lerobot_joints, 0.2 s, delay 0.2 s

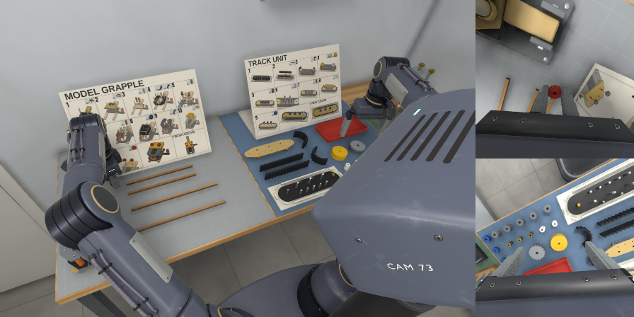R joints 0 12 -28 77 -12 83 -7, 410 -454 161, 0 0 -100, 34 94 0, 110. L joints 13 44 12 57 -29 80 -70, 597 331 46, 0 0 -100, 95 32 0, 22. Torso joints 412. Base. Camera -43 204 749, 61 -29 -73, -39 -92 4
{"right_j1.pos": -0.2, "right_j2.pos": 12.0, "right_j3.pos": -28.3, "right_j4.pos": 76.7, "right_j5.pos": -11.9, "right_j6.pos": 83.4, "right_j7.pos": -6.7, "right_grip.pos": 100, "left_j1.pos": 13.1, "left_j2.pos": 43.5, "left_j3.pos": 12.5, "left_j4.pos": 56.6, "left_j5.pos": -29.1, "left_j6.pos": 80.2, "left_j7.pos": -70.4, "left_grip.pos": 20, "t1.pos": 411.5, "forward.pos": 0.0, "left.pos": 0.0, "turn_left.pos": 0.0}

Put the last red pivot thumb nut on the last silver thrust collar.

{"right_j1.pos": -0.2, "right_j2.pos": 12.1, "right_j3.pos": -28.3, "right_j4.pos": 76.6, "right_j5.pos": -11.9, "right_j6.pos": 83.4, "right_j7.pos": -6.7, "right_grip.pos": 100, "left_j1.pos": 11.9, "left_j2.pos": 29.6, "left_j3.pos": 6.4, "left_j4.pos": 65.0, "left_j5.pos": -23.0, "left_j6.pos": 83.5, "left_j7.pos": -38.8, "left_grip.pos": 0, "t1.pos": 411.5, "forward.pos": 0.0, "left.pos": -0.2, "turn_left.pos": 0.0}
